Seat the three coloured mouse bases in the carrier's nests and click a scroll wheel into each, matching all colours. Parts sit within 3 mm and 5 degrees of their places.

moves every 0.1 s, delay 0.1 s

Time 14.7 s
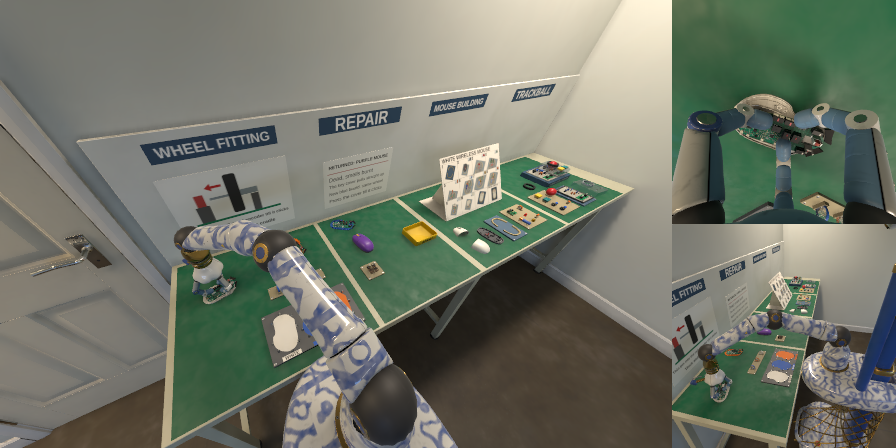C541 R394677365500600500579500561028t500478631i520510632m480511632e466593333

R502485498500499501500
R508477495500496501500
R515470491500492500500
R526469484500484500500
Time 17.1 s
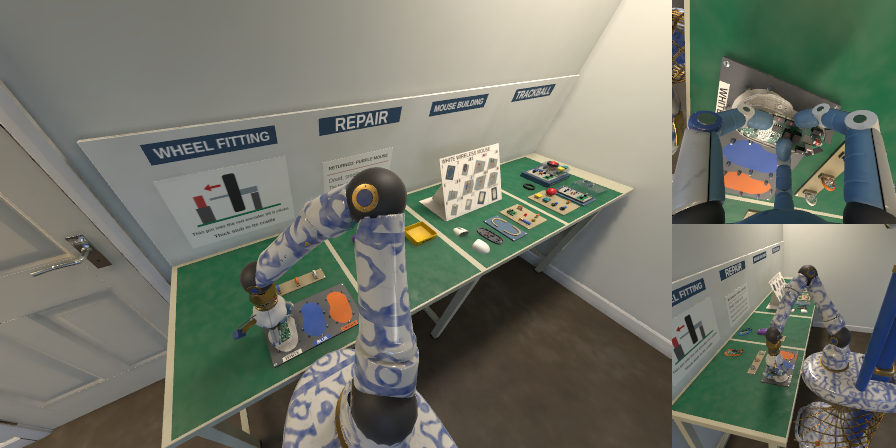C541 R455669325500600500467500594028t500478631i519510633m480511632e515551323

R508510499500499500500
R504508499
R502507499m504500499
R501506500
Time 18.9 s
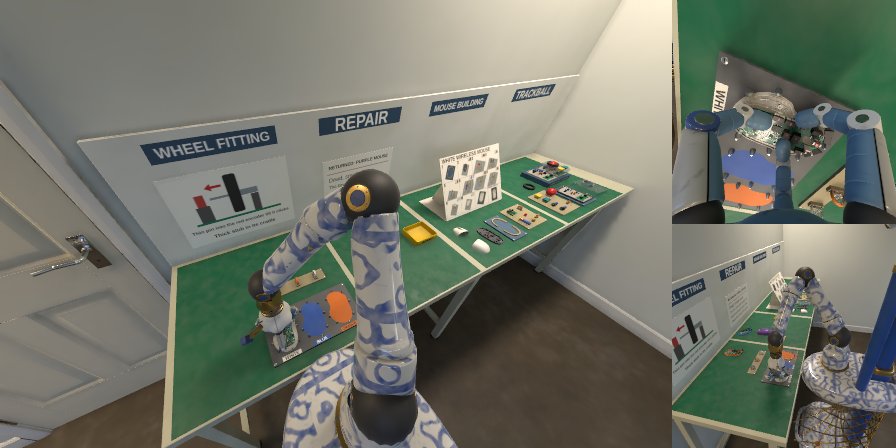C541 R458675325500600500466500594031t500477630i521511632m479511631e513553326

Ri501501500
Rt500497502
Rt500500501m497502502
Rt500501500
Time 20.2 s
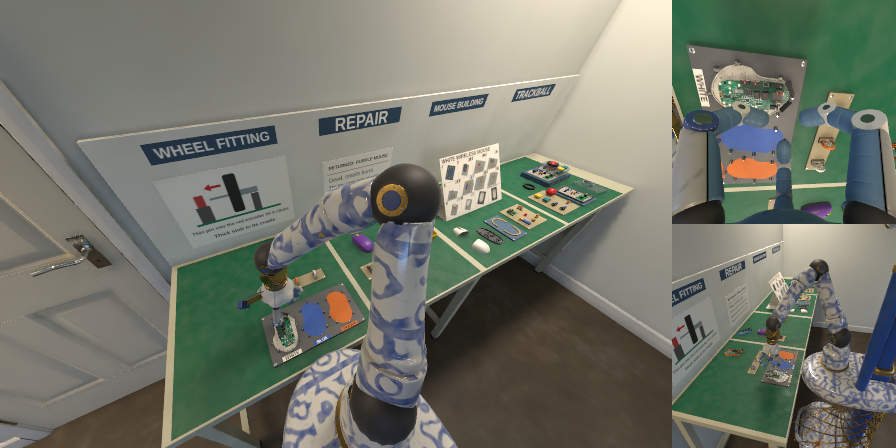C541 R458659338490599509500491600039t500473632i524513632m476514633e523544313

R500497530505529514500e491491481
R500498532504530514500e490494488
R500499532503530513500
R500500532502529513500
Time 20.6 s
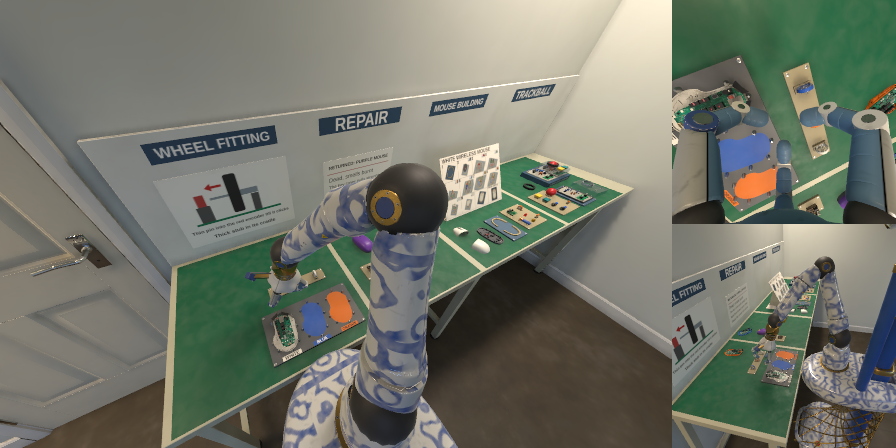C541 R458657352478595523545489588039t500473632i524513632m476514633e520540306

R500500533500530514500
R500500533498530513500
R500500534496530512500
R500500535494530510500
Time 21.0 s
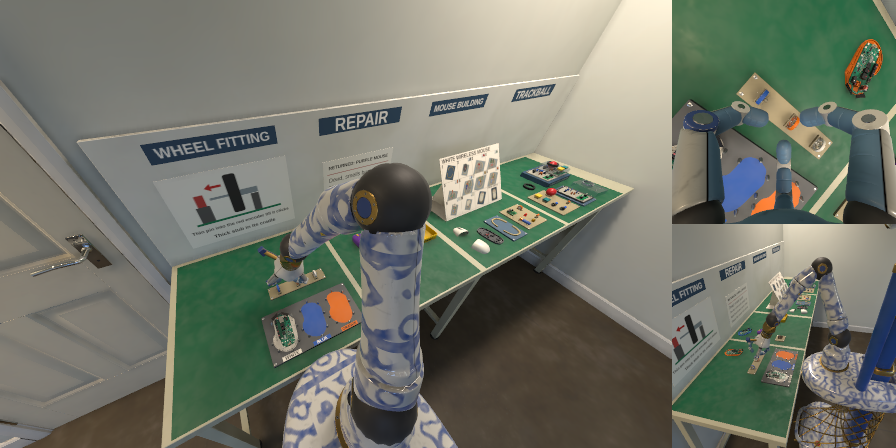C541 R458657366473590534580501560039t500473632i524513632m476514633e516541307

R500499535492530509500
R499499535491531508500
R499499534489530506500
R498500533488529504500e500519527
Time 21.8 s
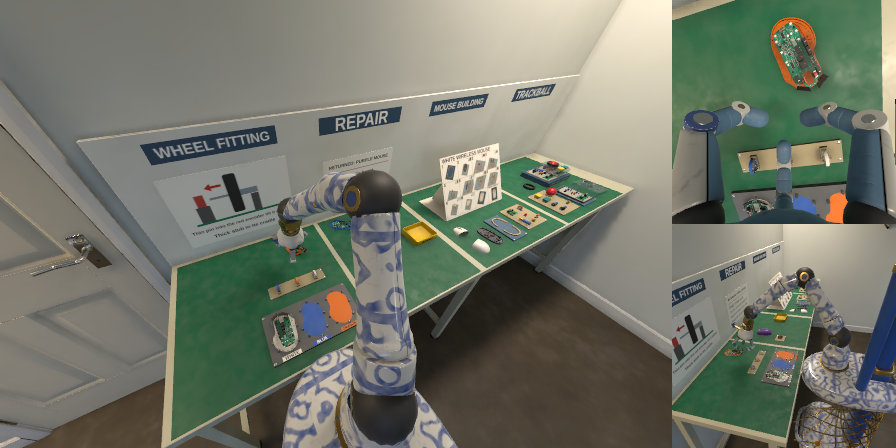C541 R458657395486596526593522471039t500473632i524513632m476514633e514555328

R499503533486529499500e489541533
R500505534487529498500e483546531
R499511536489528497500e476554530
R499517536491526497500e469560527
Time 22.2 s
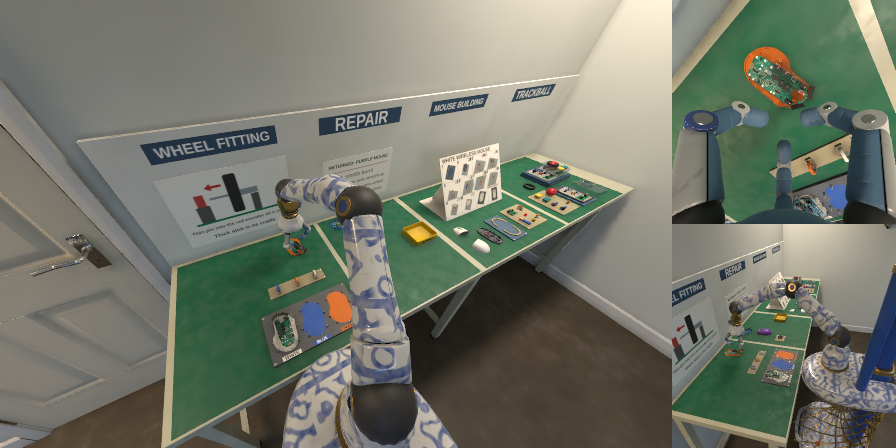C541 R458659409495599509572510431039t500473632i524513632m476514633e510572343

R500521527494518498500
R500521515498509499500
R501512506
R500504502
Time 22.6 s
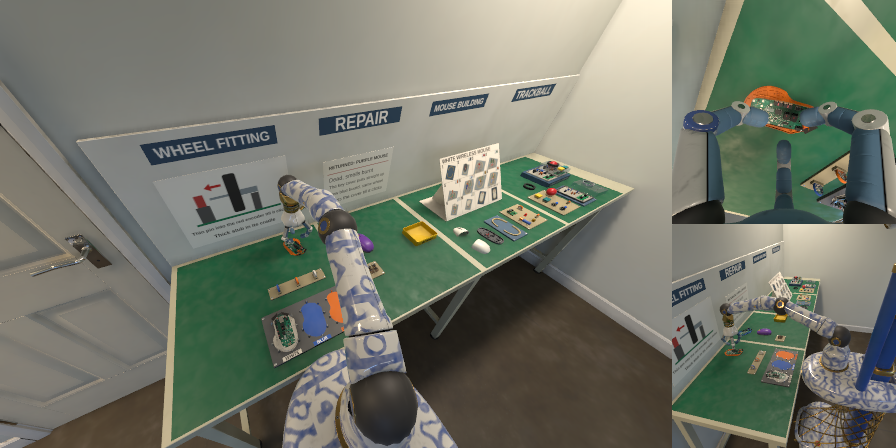C541 R458667419499600499550500414039t500473632i524513632m476514633e500593351

hold
hold
hold
hold
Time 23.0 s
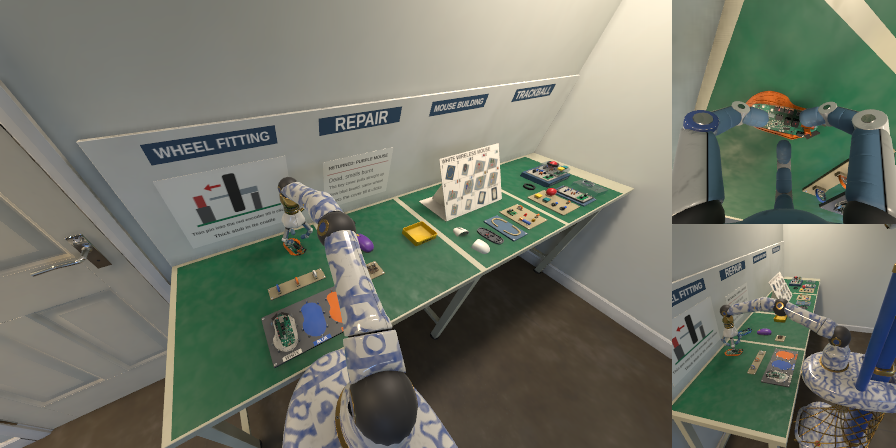C541 R458668420500600500550500413039t500473632i524513632m476514633e500594351

hold
R499504499500496500500
R498509497500492500500
R498514497500491500500
R498515497500493500500
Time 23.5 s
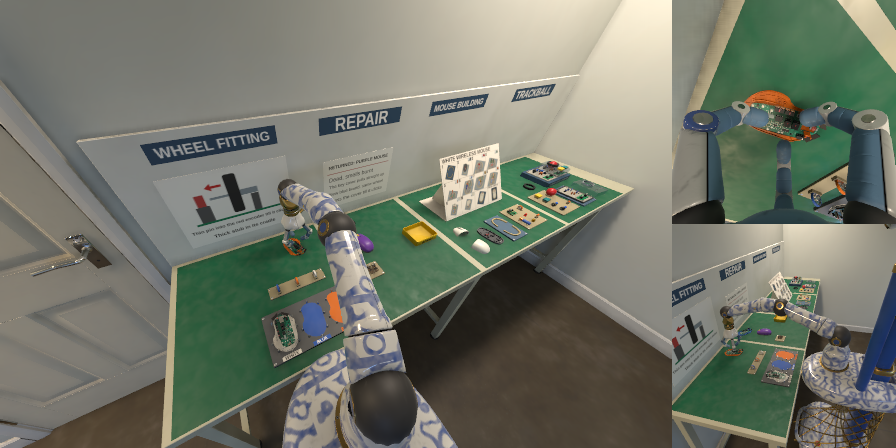C541 R458671419500600500556500417039t500473632i524513632m476514633e500594351

R499513498500496500500
R500510500
R500507500
R500505500
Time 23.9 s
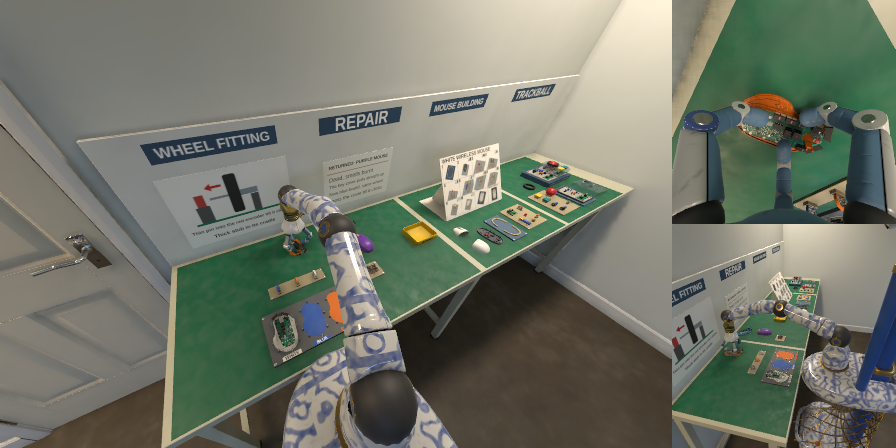C541 R457676419500600500561500420039t500473632i524513632m476514633e500596352

hold
hold
R500501500t500503500i498499500m502499500
Rt500505500i496498500m504498500
hold
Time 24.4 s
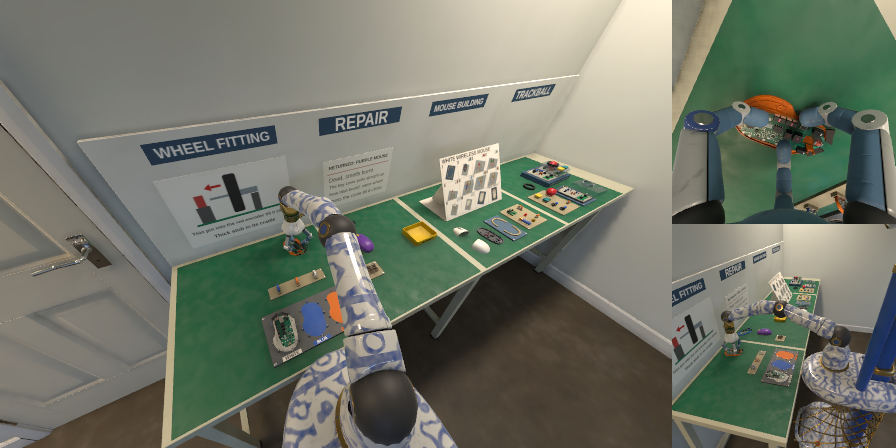C541 R457677419500600500561500420037t500474632i523513632m477513632e500597352

Rt500503500i496498500m504498500
Rt500502500i496498500m504498500
Rt500502500m499500500
Rt500500501i499500500m500500501
Rt500499499i497499498m503499499
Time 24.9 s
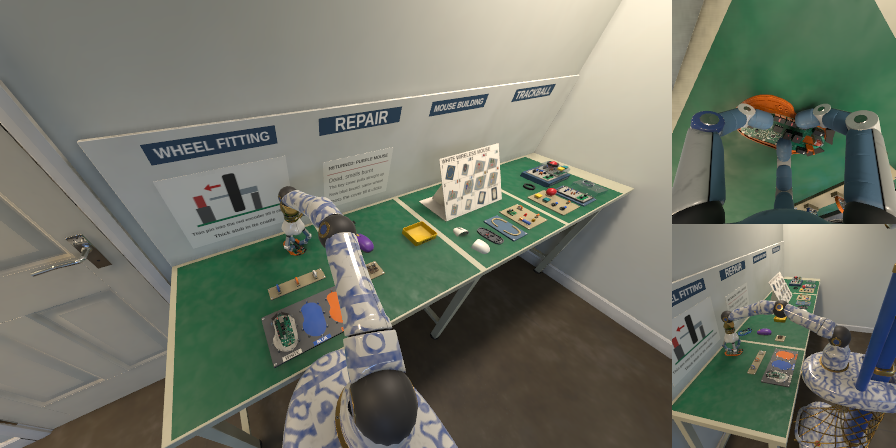C541 R457677419500600500561500420029t500479632i519511633m479512632e500597352

Rt500501498i494497496m506497497
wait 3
R500497500
R500494500
R501489499i495499498
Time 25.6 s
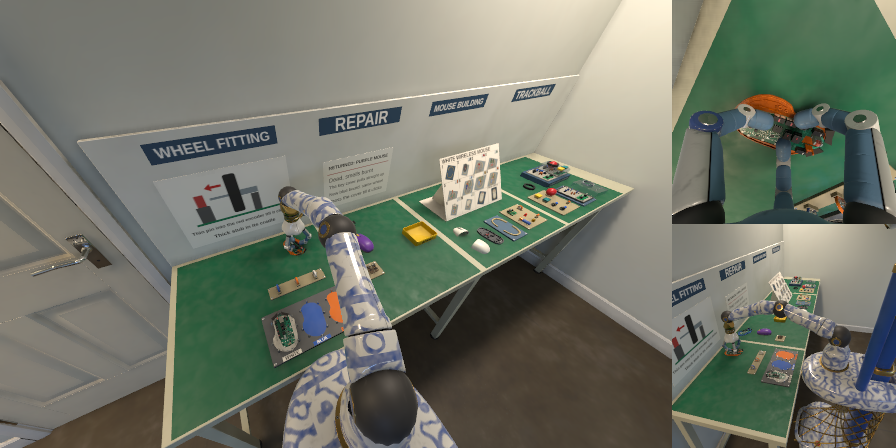C541 R457677419500600500561500420028t500479631i519509632m480511632e500597352

R502483497500498500500
R506474490500491500500
R510469483500484500500
R513472478500476500500
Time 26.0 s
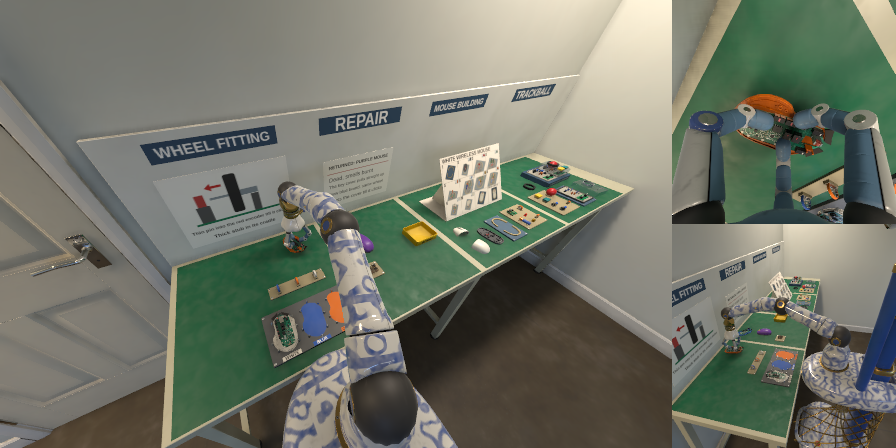C541 R458670417500600500565500424027t500479631i519509632m480511632e503591350

R515480475500470500500t500501500i495500498
R516487474500468500500
R517490473500467500500
R517494472500467500500
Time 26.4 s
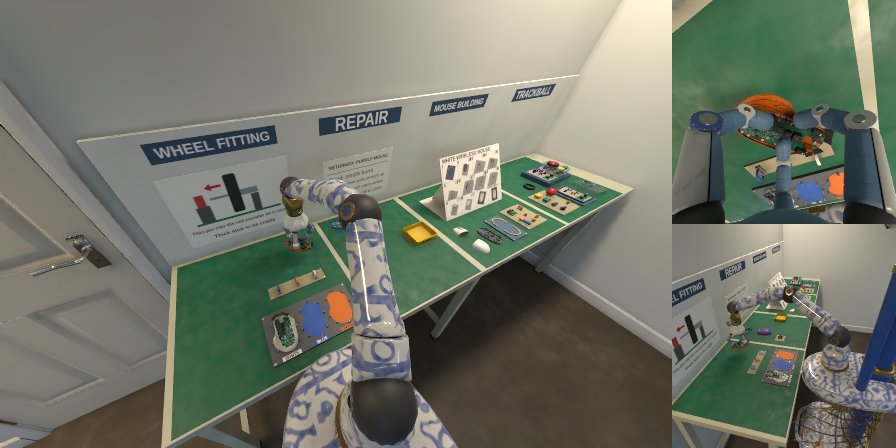C541 R464661407500600501589501455027t500479631i519509632m480511632e514577346

R517496471499467500500
R517498472499467500500
R517499472500467500500
R517500472500468500500
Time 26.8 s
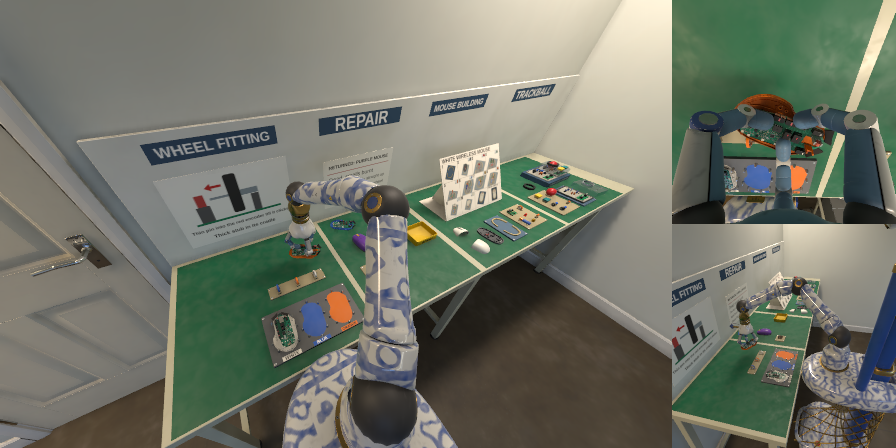C541 R471659395500600501600500503027t500479631i519509632m480511632e526569340

R517500472499468499500
R517500472499468499500
R517500472499468500500
R517499472499468500500e521491485
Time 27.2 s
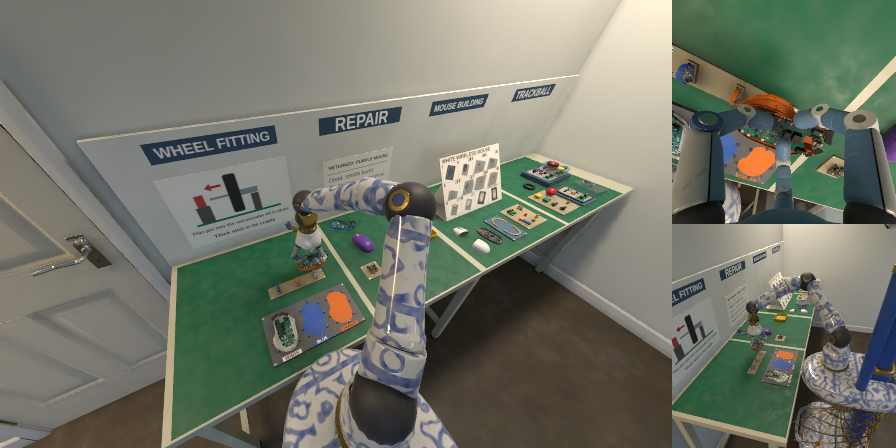C541 R478659383500600501587499549027t500479631i519509632m480511632e536564335

R517499472500467500500
R516500472500467500500
R517500472499468500500
R517501473499468500500
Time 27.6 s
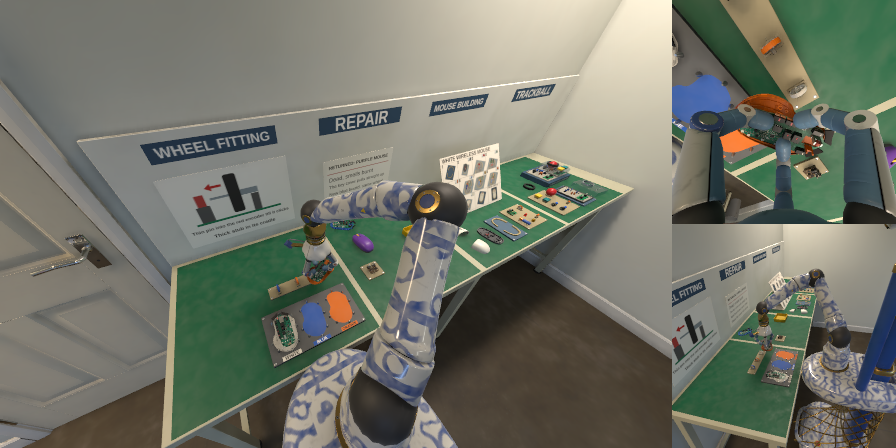C541 R485659372500600501559499581027t500479631i519509632m480511632e545560328

R517502472499468500500i494501498
R517503472500468499500
R517505472500468499500m506498497
R518509471499470500500
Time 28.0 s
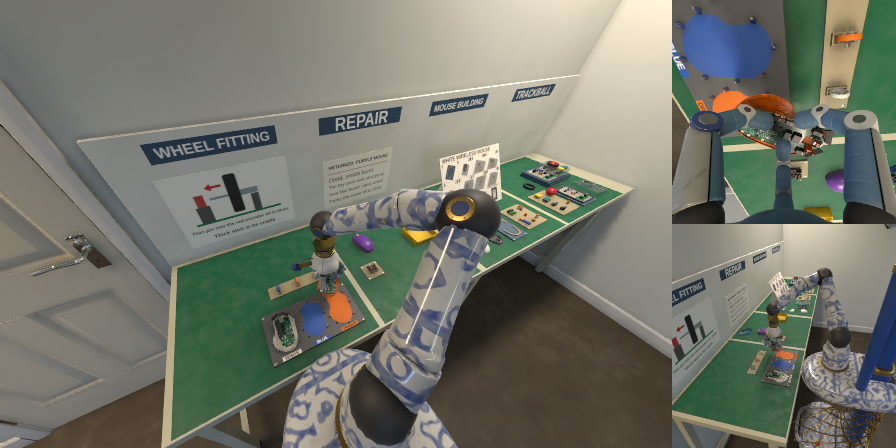C541 R493660358500600501509499600027t500479631i519510632m480511632e555560321

R518514471499473500500i495500498
R513519477499482500500
R507520487499491500500
R503513495
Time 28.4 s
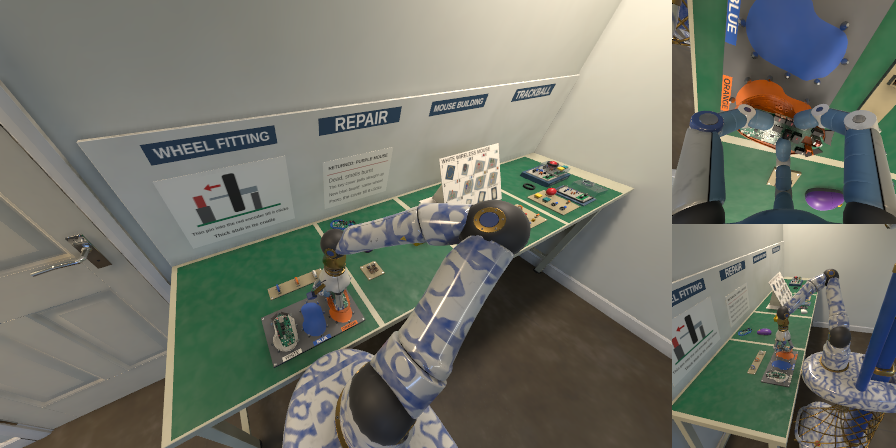C541 R499665347500600500472500596027t500479631i519510632m480511632e563562317

Rm507498497
R500499500500500499500
hold
R500500500
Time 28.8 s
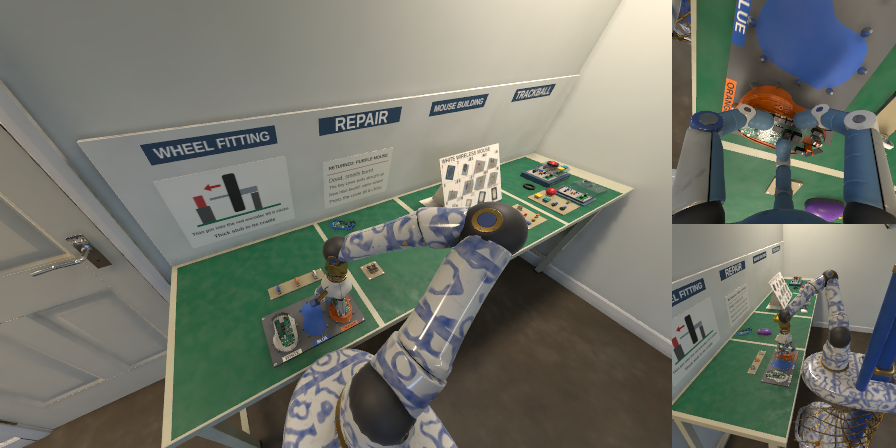C541 R500669345500600500469500595027t500479631i519510632m480511632e564563318

hold
hold
hold
R500505500500498501500
R500510499500497501500
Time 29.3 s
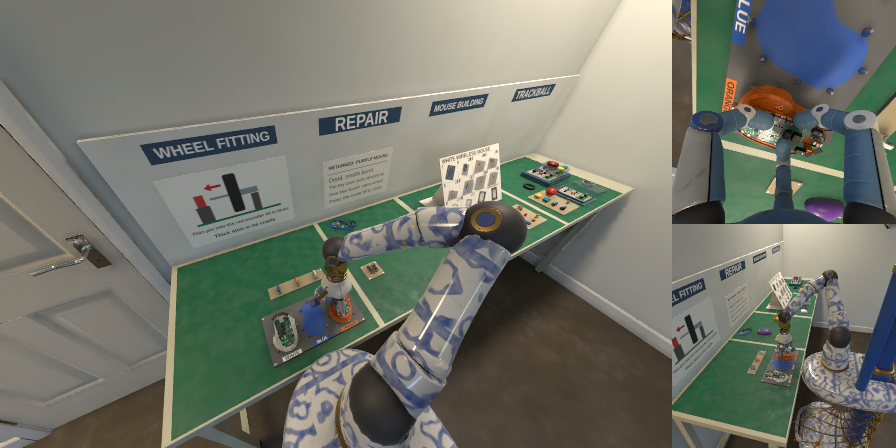C541 R500669345500600499469501595027t500479631i519510632m480511632e564563318

R501510499
R500507500501499500500
R500506500
R500505500
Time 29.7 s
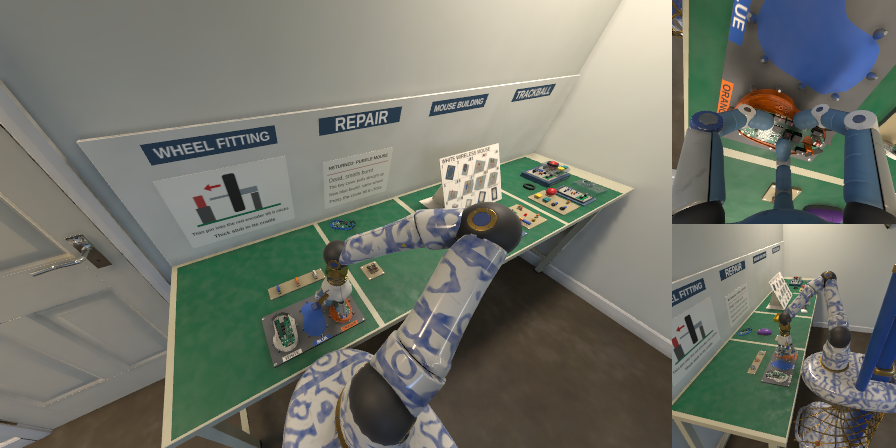C541 R500673345499600500466500594027t500479631i519510632m480511632e564565320

R500505500
R499505499
hold
Ri495501498
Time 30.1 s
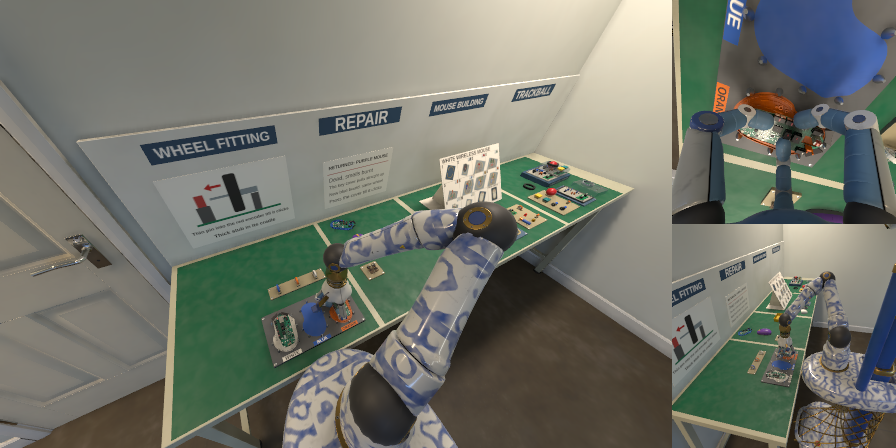C541 R500675345499600500466500594027t500479631i519510632m480511632e563566322

R500501500
hold
Ri496500499m505499498
Ri499500500m502500500
Rt500499500i501500500m499500500
Rt500498500i501501500m499501500
Rt500497500i502501500m498501500
R500500500t500497500i503502500m497502500
Rt500496501i504502501m496502501
Rt500497500i503502500m496502501
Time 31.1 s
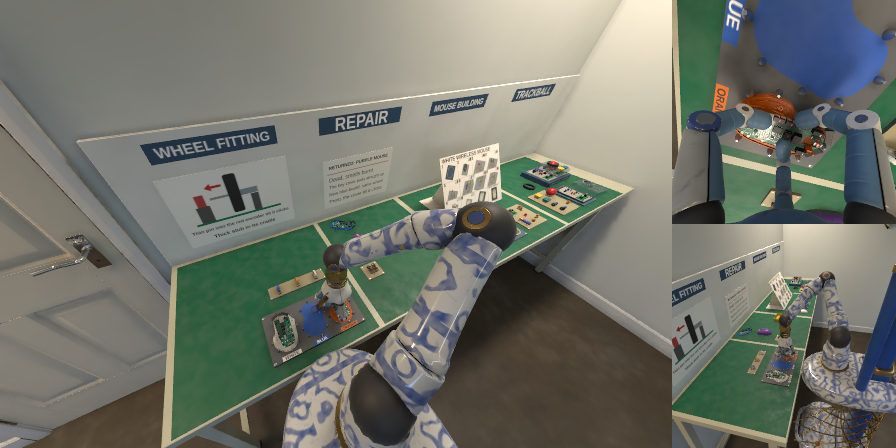C541 R500675345500600500466500594031t500477631i520510632m479511631e563566322

Rm496502501
Rm497502501
hold
hold
R500497500
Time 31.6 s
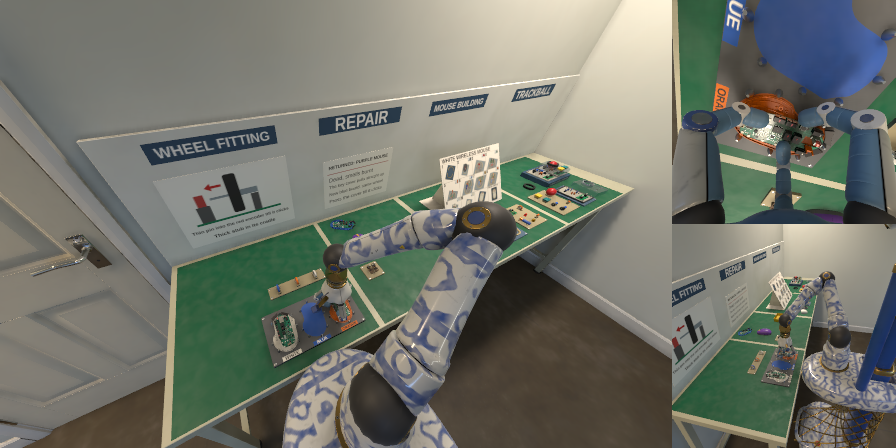C541 R500675345500600500466500594038t500474631i523512632m475513632e563566322

R500487500
R500474500t500500501m501500501
R500462500i501501500m502499500
R500456500t500499501
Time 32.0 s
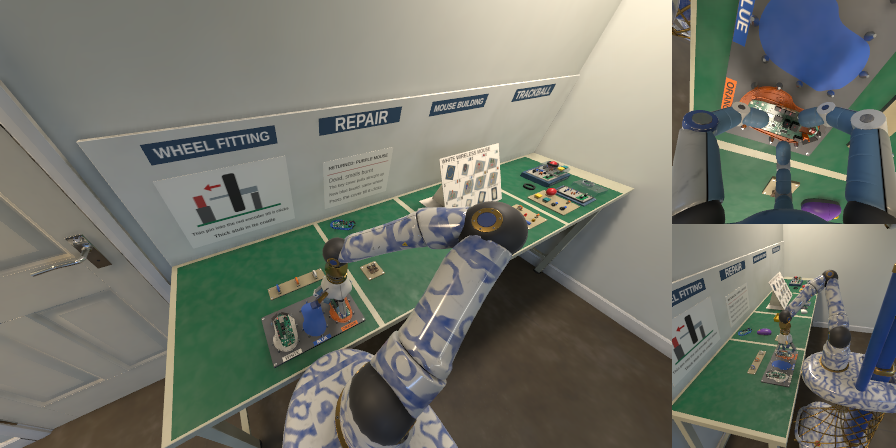C541 R500667345499600501466499594039t500473631i523512632m474514633e564563318

R500462499i501501501m501500500
R500472499
R500485500
hold
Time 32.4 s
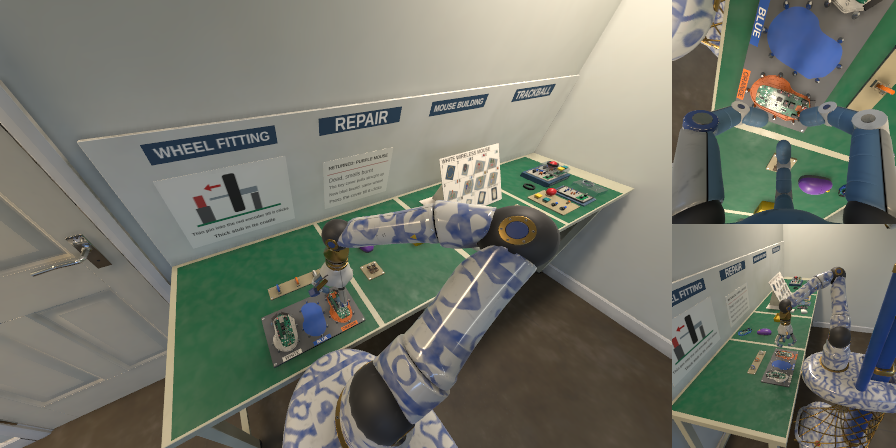C541 R500653345499600501466499594039t500473632i524513633m476514633e566559309

R500499500
hold
hold
B500496500
B500488500
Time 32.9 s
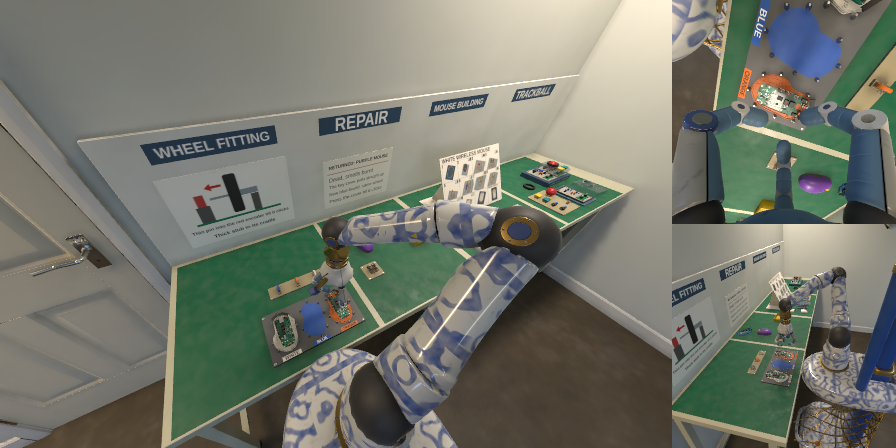C541 R500652345500600500466500594039t500473632i524513633m476514633e566559309

B499479500
R501500501 B499470500
B499463500
B499458500
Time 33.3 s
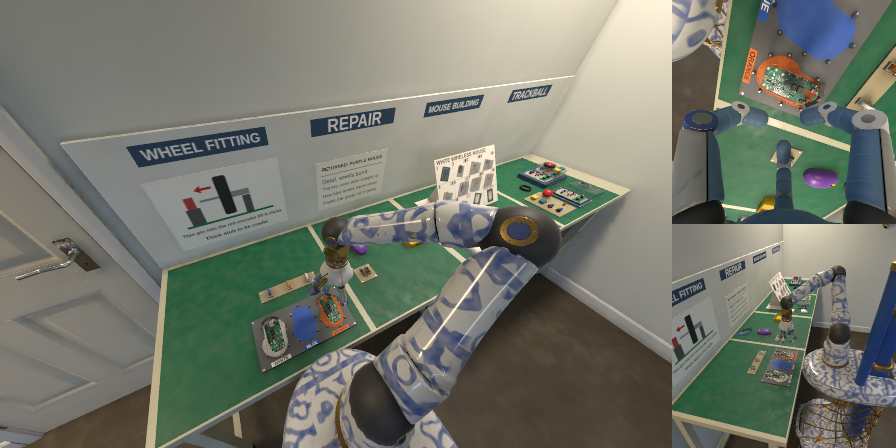C541 R500652345500600500466500594039t500473632i524513633m476514633e565559308

B499453500
B499450500
B499448501
B499448501
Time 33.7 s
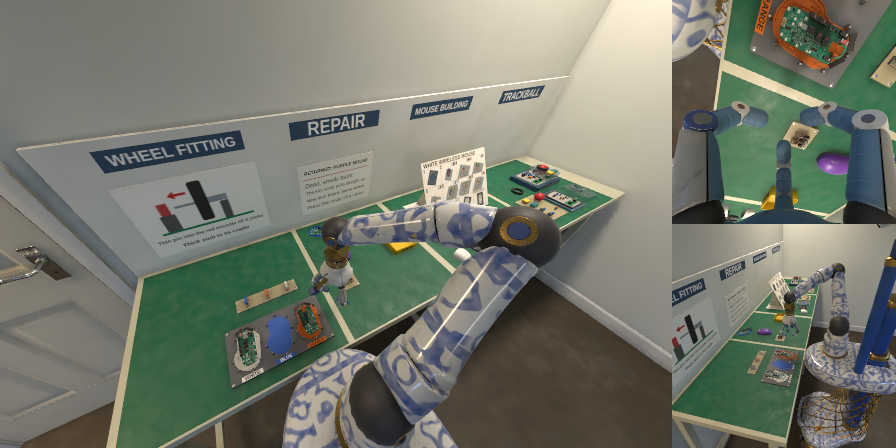C541 R500652345499600500466500594039t500473632i524513633m476514633e564559307

B499449500
B499452500
B499457500
B499462500
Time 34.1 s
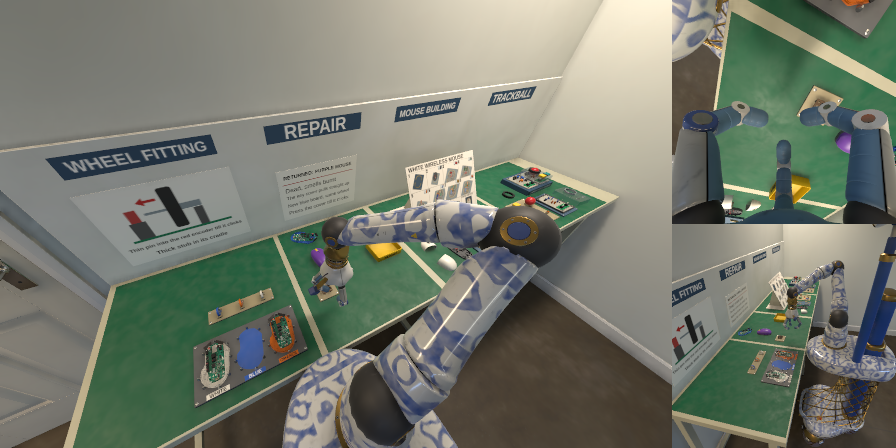C541 R500652345499600500466500594039t500473632i524513633m476514633e564559308

B499470500
B499478500
B499486500
hold
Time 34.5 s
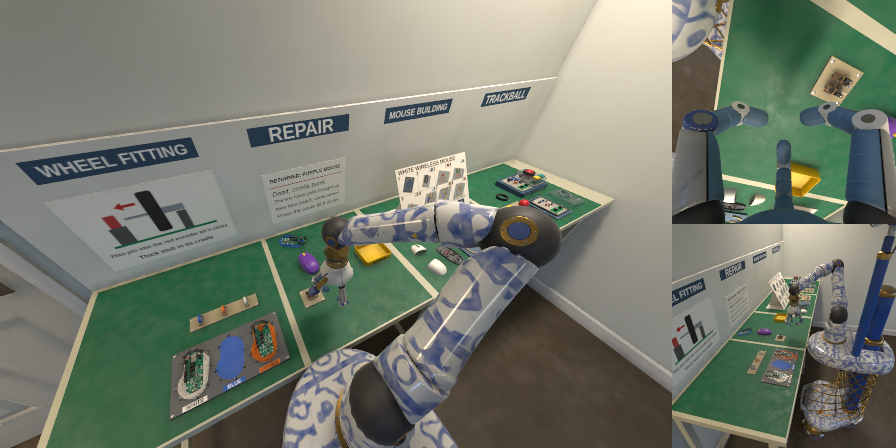C541 R500652345499600500466500594039t500473632i524513633m476514633e566559308

hold
hold
hold
hold
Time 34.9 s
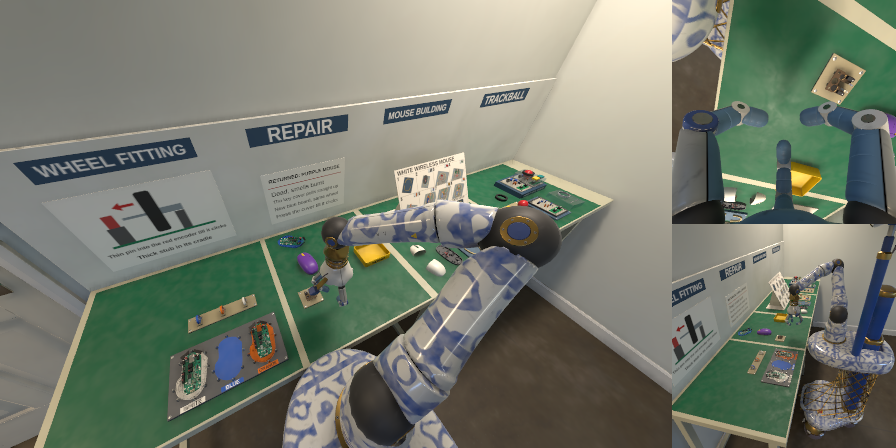C541 R500652345499600500466500594039t500473632i524513633m476514633e567559309

hold
hold
R500500502
R498501508503502501500
R494503520507505501500
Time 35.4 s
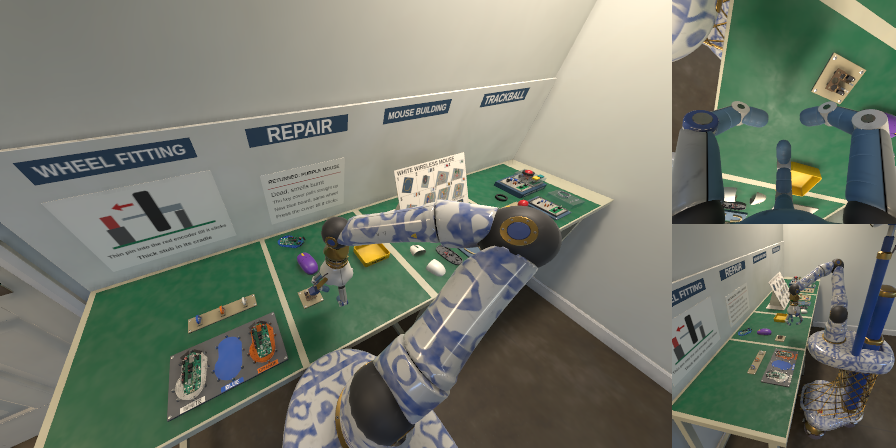C541 R500652345499600500466500594039t500473632i524513633m476514633e566559309

R490504533511508502500e491500510
R486503546514510505500e490502514
R482502556518511507500e486500515
R476499564522511509500e480498517
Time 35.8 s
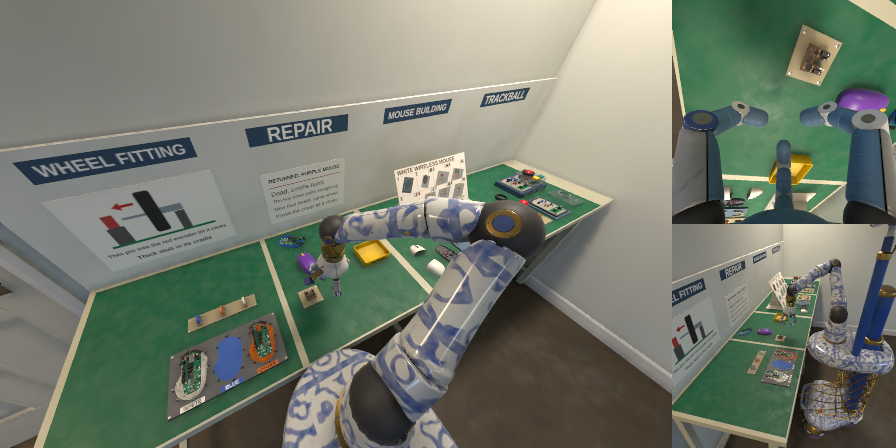C541 R496654359497599514476485596039t500473632i524513633m476514633e563559313

R469496569524510513500e476498518
R463491571524508516500e473497517
R457486567523504518500e469497517
R450483560521499520500e466496516
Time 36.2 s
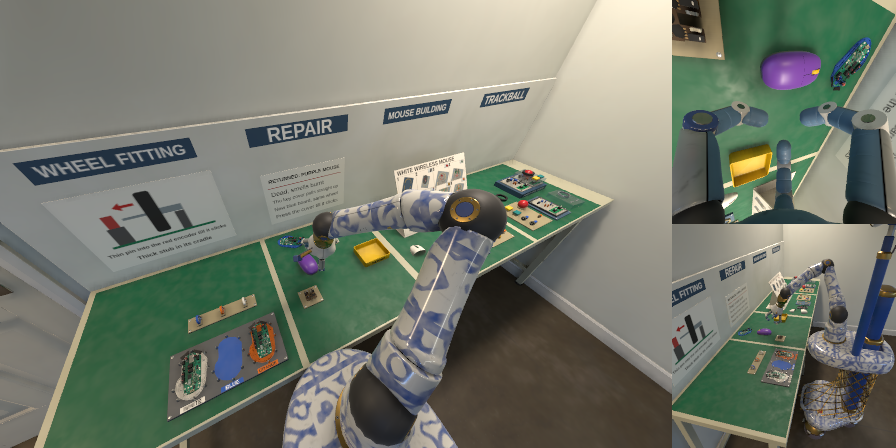C541 R484653388485588545495454588039t500473632i524513633m476514633e553559321

R446482547517494520500e464496514
R444484533511489519500e463497511
R446489518505484514500e464498509
R452497505499482509500e465499508
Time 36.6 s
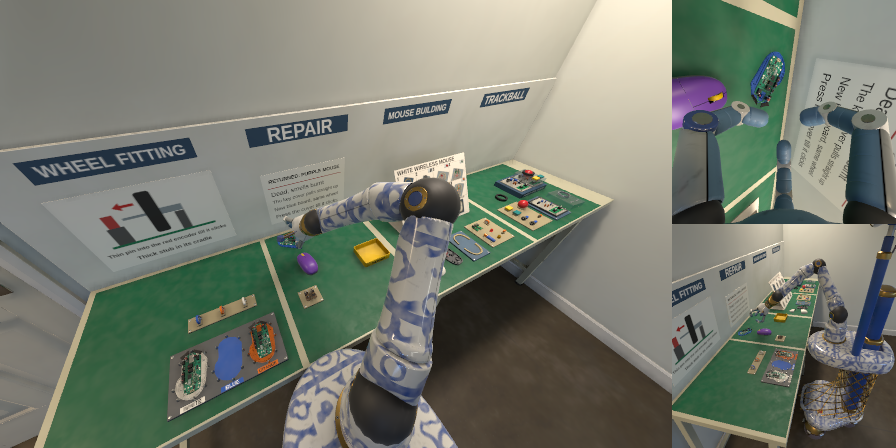C541 R464646408464570562505435576039t500473632i524513633m476514633e537557327

R462505495494482502500e466499506
R476511489491484495500e467499502
R491514488489488488500e468498498
R505514491489493483500e469497496
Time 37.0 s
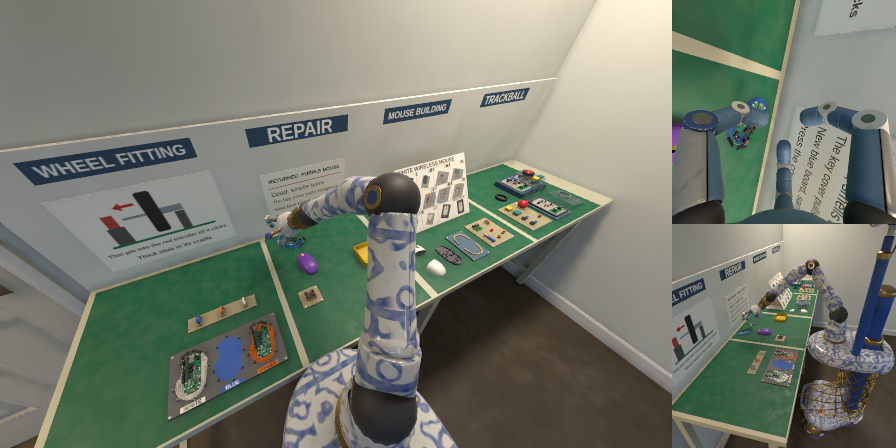C541 R444647408444570544489440579039t500473632i524513633m476514633e522556330

R516511496491497480500e472496494
R523507500493501479500e474496493
R526502503496504480500e478497493
R525497505498505482500e482497493
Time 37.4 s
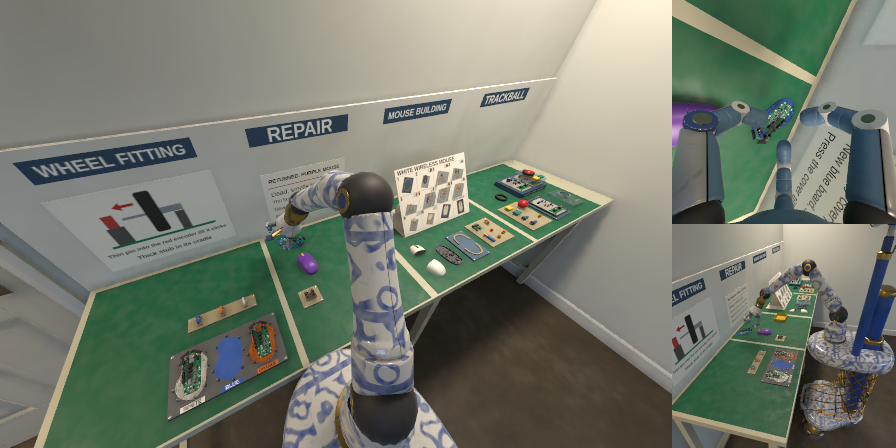C541 R450652406462588530470458586039t500473632i524513633m476514633e510555328

R521495506500505485500e485498494
R516495506501505489500e489498496
R509496503501503494500
R504498501
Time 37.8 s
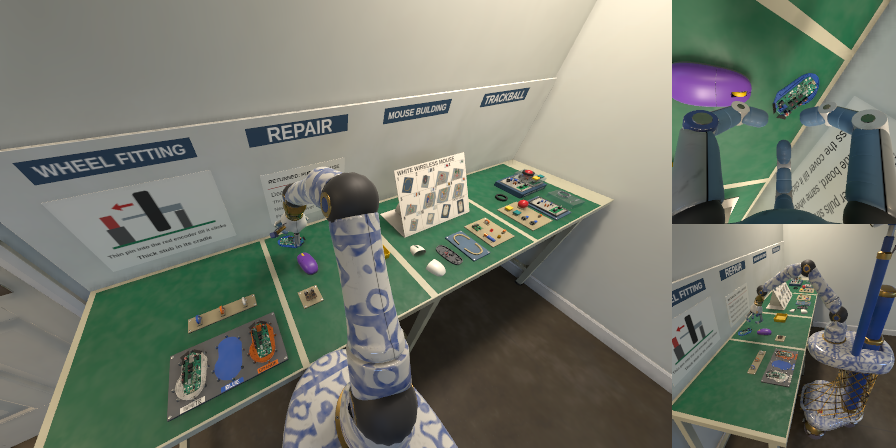C541 R459651408483594531468465588039t500473632i524513633m476514633e505554326

R501500500500500499500
R500500500
hold
R499500501
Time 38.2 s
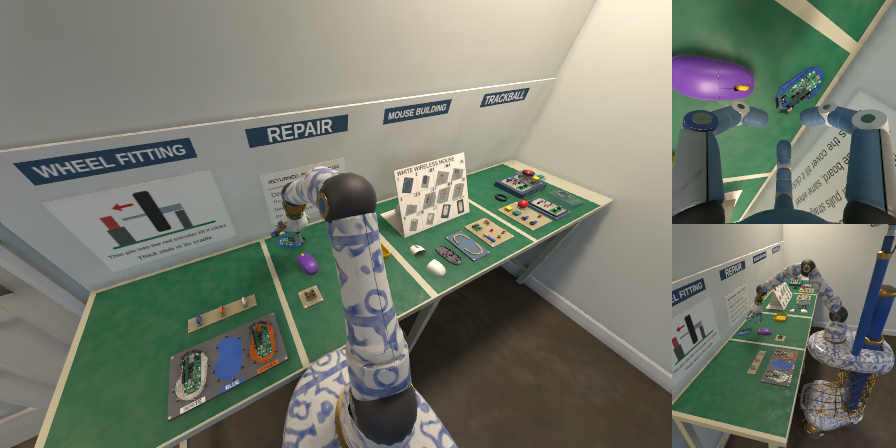C541 R461651408487594532468466588039t500473632i524513633m476514633e504554325

R496505507498500499500
R492512516494500498500
R488519526489500496500
R485523532486500494500
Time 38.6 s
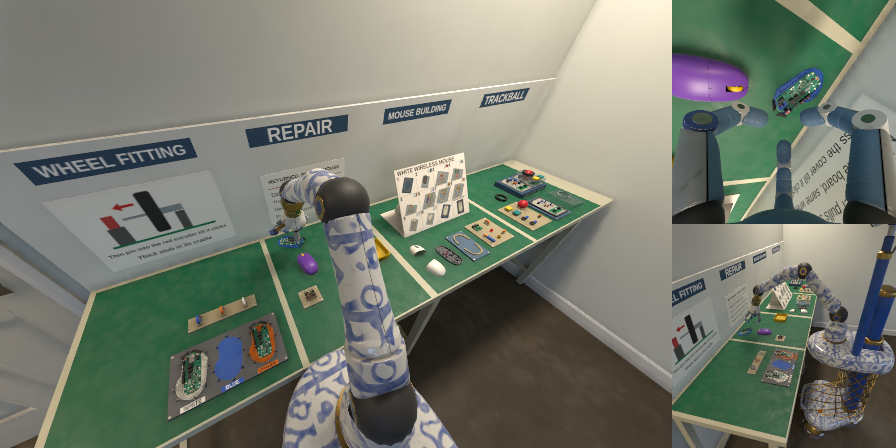C541 R459654413489596526467472590039t500473632i524513633m476514633e502558330

R485525531487500494500
R487524528491500496500
R490521522
R493518516502500501500
